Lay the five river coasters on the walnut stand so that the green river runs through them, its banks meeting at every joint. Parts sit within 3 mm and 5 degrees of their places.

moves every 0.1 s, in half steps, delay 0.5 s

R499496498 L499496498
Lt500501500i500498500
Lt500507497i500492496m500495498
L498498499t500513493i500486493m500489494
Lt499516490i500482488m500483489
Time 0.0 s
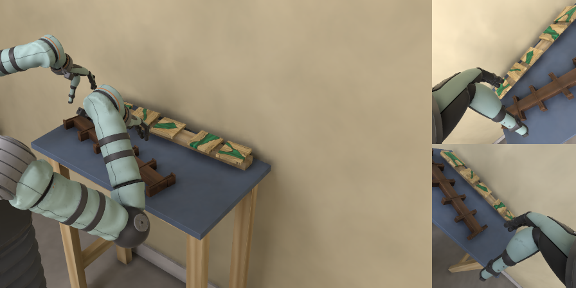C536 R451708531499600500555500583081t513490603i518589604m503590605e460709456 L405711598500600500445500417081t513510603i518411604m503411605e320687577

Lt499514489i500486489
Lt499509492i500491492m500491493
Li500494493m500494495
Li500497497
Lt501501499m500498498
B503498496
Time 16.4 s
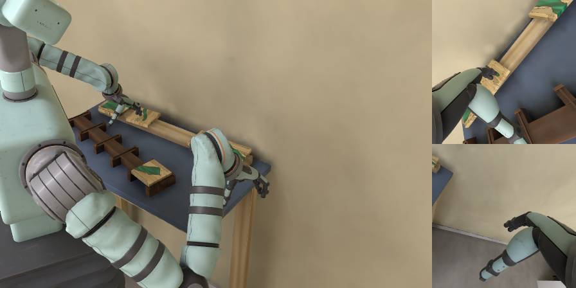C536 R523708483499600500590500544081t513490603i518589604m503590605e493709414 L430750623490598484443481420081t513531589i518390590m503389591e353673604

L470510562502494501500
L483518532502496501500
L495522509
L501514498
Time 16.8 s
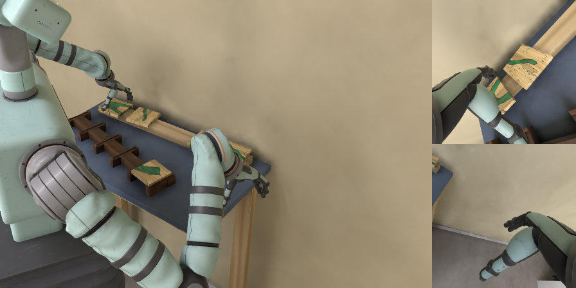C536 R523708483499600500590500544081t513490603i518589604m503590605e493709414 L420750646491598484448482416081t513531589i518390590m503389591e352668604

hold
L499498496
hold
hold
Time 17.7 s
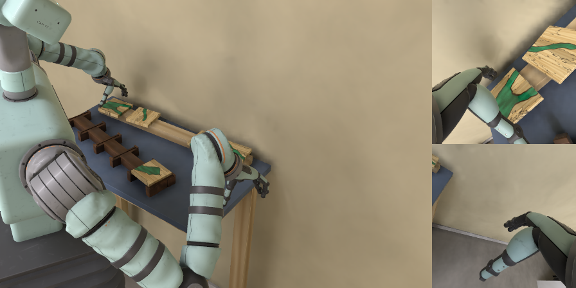C536 R523708483500600500590500544081t513490603i518589604m503590605e493709414 L415755658492598484452482414081t513531589i518390590m503389591e355674604

hold
L497506495
L496518493
L495522495
L497520497
L499514496
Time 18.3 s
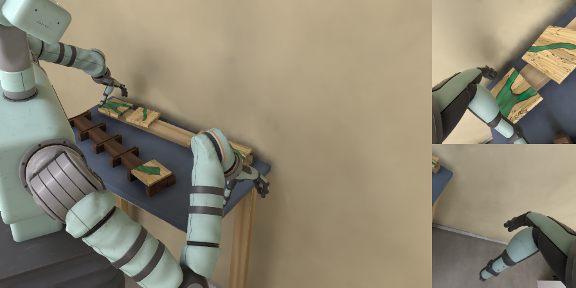C536 R523708483500600500590500544081t513490603i518589604m503590605e493709414 L415755658492598484452482414081t513531589i518390590m503389591e355674604

L499508498502498501500
L499504498
hold
hold
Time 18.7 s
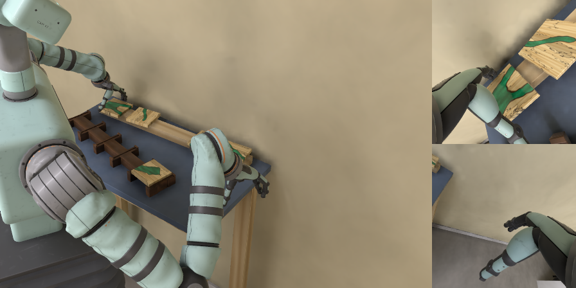C536 R523708483500600500590500544081t513490603i518589604m503590605e493709414 L414760657492598484452482414081t513531589i518390590m503389591e355677604

hold
Lt502497504
Lt503492507
Lt503492507
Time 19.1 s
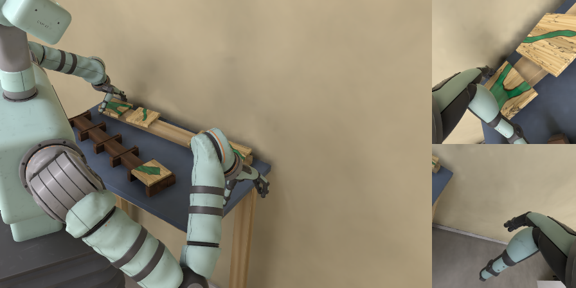C536 R523708483500600500590500544081t513490603i518589604m503590605e493709414 L414762657492598485453483414081t513531589i518390590m503389591e356679603

Lt503493506
Lt501489506
Lt498489506
Lt497488505
Lt499488505
Lt499488504
Lt499488503
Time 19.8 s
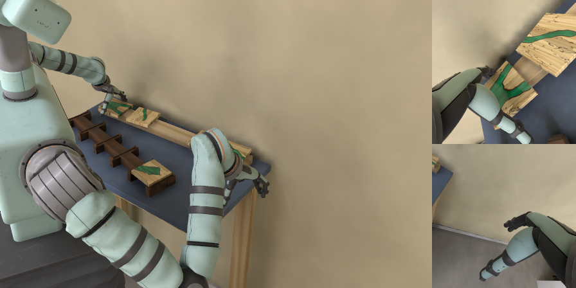C536 R523708483500600500590500544081t513490603i518589604m503590605e493709414 L414762657492598485453483414081t517522597i518390590m503389591e356679603

Lt497487502
Lt499487502
Lt502487501
Lt502488501
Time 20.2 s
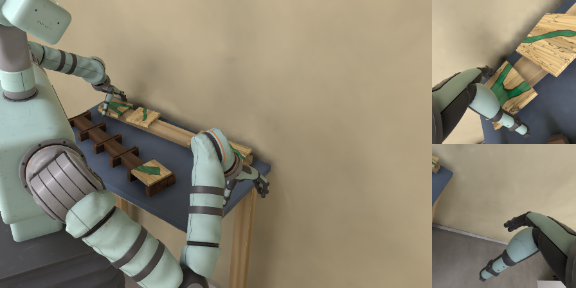C536 R523708483500600500590500544081t513490603i518589604m503590605e493709414 L414762657492598485453483414081t515510603i518390590m503389591e356679603

Lt503488500
Lt503488500
Lt503488500
Lt503488500
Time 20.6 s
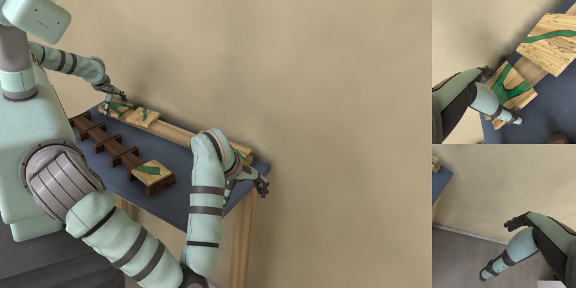C536 R523708483500600500590500544081t513490603i518589604m503590605e493709414 L414762657492598485453483414081t513494607i518390590m503389591e356679603

L501494498t502487499
L501494498t500488499
L499488498
L499480498
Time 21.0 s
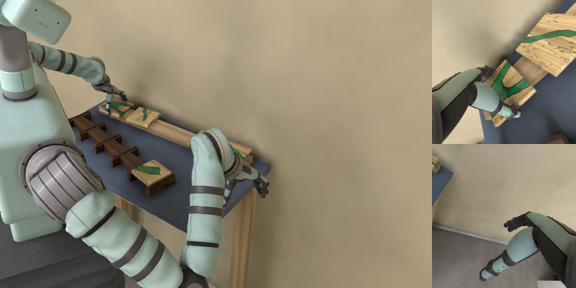C536 R523708483500600500590500544081t513490603i518589604m503590605e493709414 L414762657492598485453483414081t515487607i518387588m503388590e356679603

L499472496
L499466496
L500470492
L501478488
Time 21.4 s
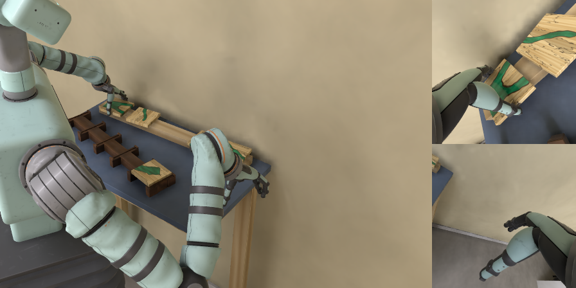C536 R523708483499600500590500544081t513490603i518589604m503590605e493709414 L414762657492598485453483414081t517484607i518386586m503387589e356679603

L501488490
hold
hold
L498492493500512500500
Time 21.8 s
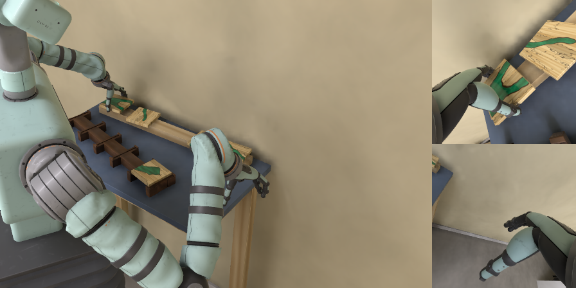C536 R523708483500600500590500544081t513490603i518589604m503590605e493709414 L414757657492599485453483414081t516484607i518386586m503387589e355675604

L497488489500524500500
L497488482500536500500
L496490476500546500500
L497490472501554498500
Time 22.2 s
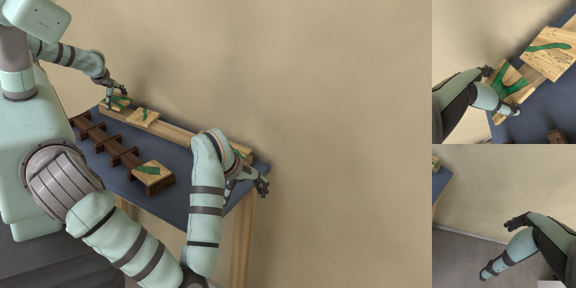C536 R523708483500600500590500544081t513490603i518589604m503590605e493709414 L414755656492598485453483414081t516484607i518386586m503387589e354673604

L498494470500560500500
L500494471500562500500
L500494471500562500500
L499496473500562500500
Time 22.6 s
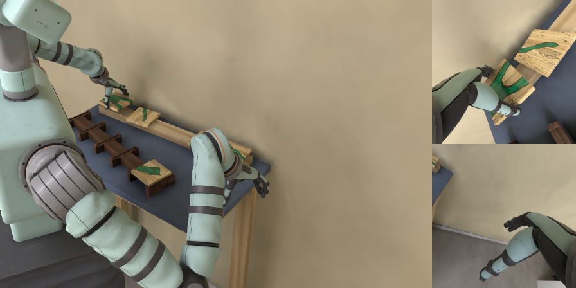C536 R523708483500600500590500544081t513490603i518589604m503590605e493709414 L414754653488598487435482426081t516484607i518386586m503387589e352669604

L502496471500562500500
L504496472500562500500
L506496473500560500500
L508496471500562500500
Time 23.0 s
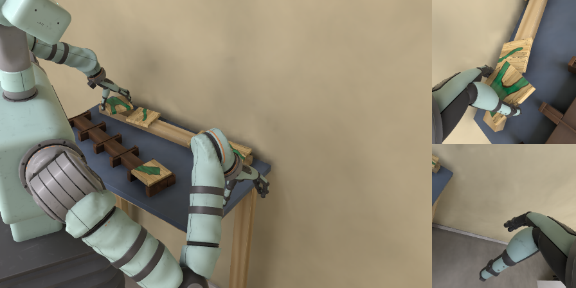C536 R523708483500600500590500544081t513490603i518589604m503590605e493709414 L414753648484599492412483456081t516484607i518386586m503387589e350670603

L508496473500562500500
L508496471500560500500
L511494470502560501500
L511496470502562501500
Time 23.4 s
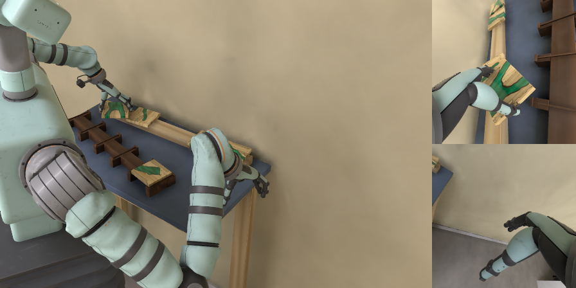C536 R523708483500600500590500544081t513490603i518589604m503590605e493709414 L414753643483598500402483501081t516484607i518386586m503387589e350675601

L511496470500562500500
L513496468500560500500
L513496468500560500500
L514496466500560500500
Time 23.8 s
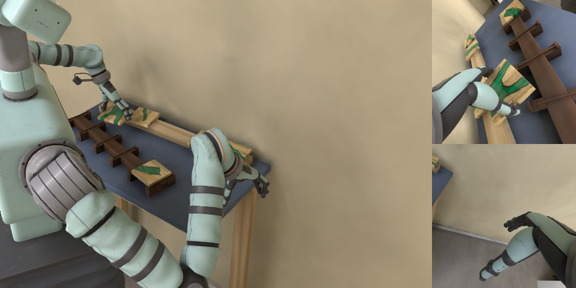C536 R523708483500600500590500544081t513490603i518589604m503590605e493709414 L417753637486598510416483551081t516484607i518386586m503387589e354681602

L514496465500560500500
L514496465500560500500
L515496463500560500500
L515496461500560500500
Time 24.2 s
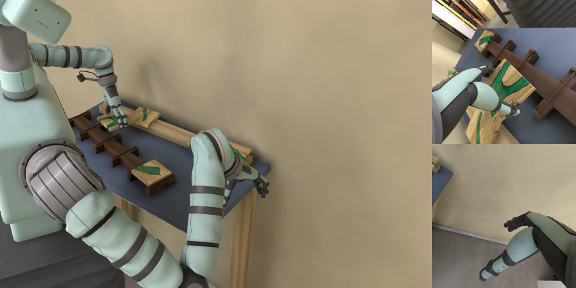C536 R523708483500600500590500544081t513490603i518589604m503590605e493709414 L419753631491598515443482580081t516484607i518386586m503387589e358683603

L515496461500560500500
L515498461500560500500
L513500460500560500500
L513502460500558500500
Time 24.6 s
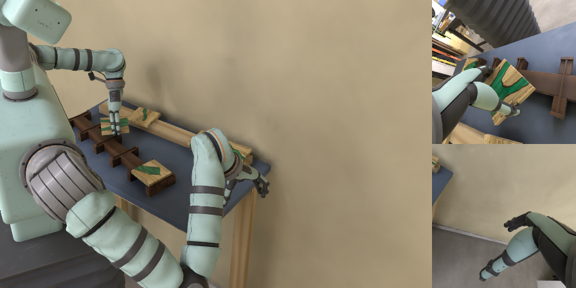C536 R523708483500600500590500544081t513490603i518589604m503590605e493709414 L423753624499598518486482597081t516484607i518386586m503387589e364685604

L513504462500554500500
L508506471500544500500
L506508479500532500500
L501514488500518500500
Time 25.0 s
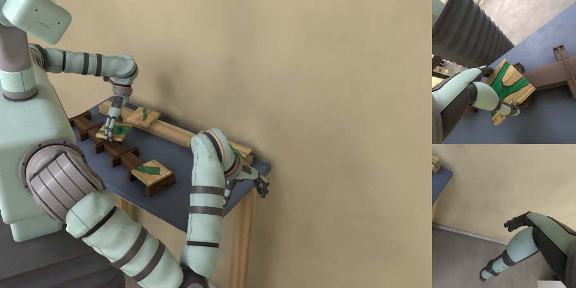C536 R523708483500600500590500544081t513490603i518589604m503590605e493709414 L427753616507598517532482593081t516484607i518386586m503387589e369687605

L500518494
L499510496500502500500
hold
hold
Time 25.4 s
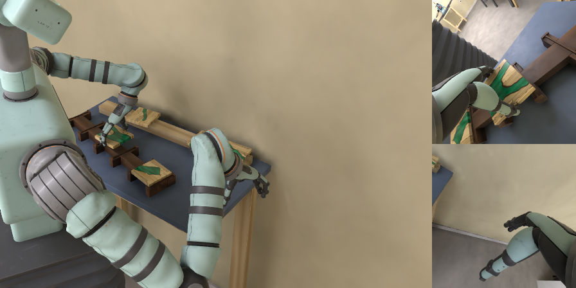C536 R523708483500600500590500544081t513490603i518589604m503590605e493709414 L430755608514598512568482571081t516484607i518386586m503387589e374690604

L500500500502500499500
L501504498
L501506498
L499508498
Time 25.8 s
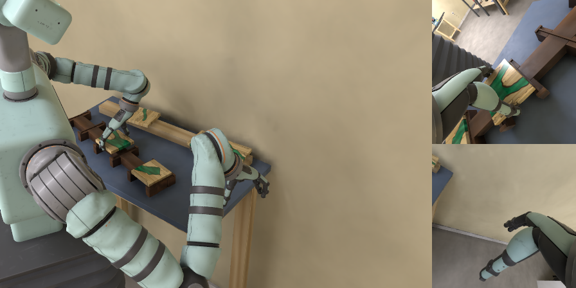C536 R523708483500600500590500544081t513490603i518589604m503590605e493709414 L430758607515598511572482567081t516484607i518386586m503387589e375692603

L499510498
L499508498
L499504498
hold
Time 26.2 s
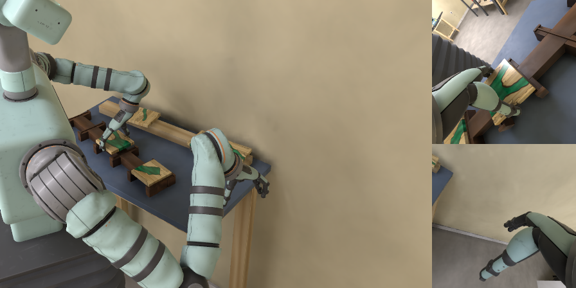C536 R523708483500600500590500544081t513490603i518589604m503590605e493709414 L430759607515598512572481566081t516484607i518386586m503387589e375693603

hold
L501494498
L501492498
L499492498
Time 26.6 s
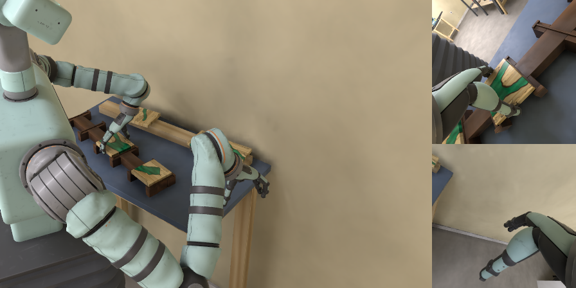C536 R523708483499600500590500544081t513490603i518589604m503590605e493709414 L430762607515598512572481566081t516484607i518386586m503387589e375694602

L499494498
L499500498
L501504498
L501502498
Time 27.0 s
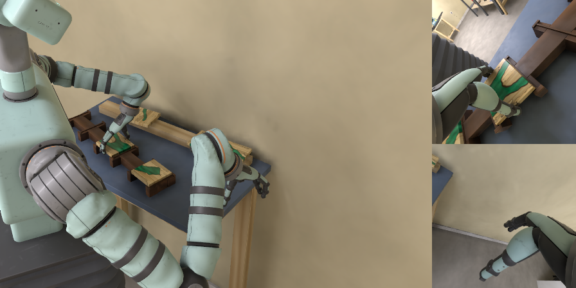C536 R523708483499600500590500544081t513490603i518589604m503590605e493709414 L431762607515598512572481566081t516484607i518386586m504387589e375694602

L499498498
hold
hold
L499498498t504493500i500503503m500502501
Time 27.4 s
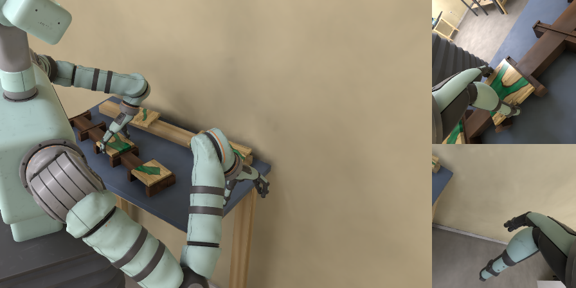C536 R523708483500600500590500544081t513490603i518589604m503590605e493709414 L431762607515598512572481566081t516484607i518386586m503387589e375694602

Lt501498500i500501501m500501500
L497496497t499501500i500501500m500500501
L497492497t498501500i500501500m500500501
L497482497t501502499
L497474497502496501500t500502500m500501500
